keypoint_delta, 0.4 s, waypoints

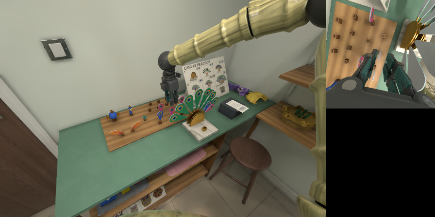R 51 436 616, 14 99 8, 50 0 -86, 26. Base. Head 0 39. Camera 597, 0 63 78, 100 0 0

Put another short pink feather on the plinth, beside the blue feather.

R495549499501500503501500503
